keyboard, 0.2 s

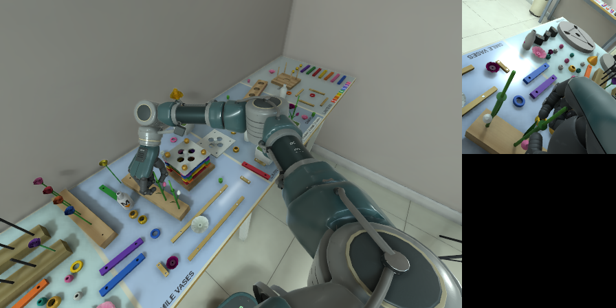R -226 512 313, 12 98 -12, -40 -7 -91, 10, tips 18 29 106, 18 65 108, 6 44 74, -10 40 66, -21 39 60. Base. Head -34 49. Camera 629, 0 75 66, 100 0 0

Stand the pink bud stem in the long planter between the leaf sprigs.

> f1 x7 thumb 0 2 0 index 0 -2 0
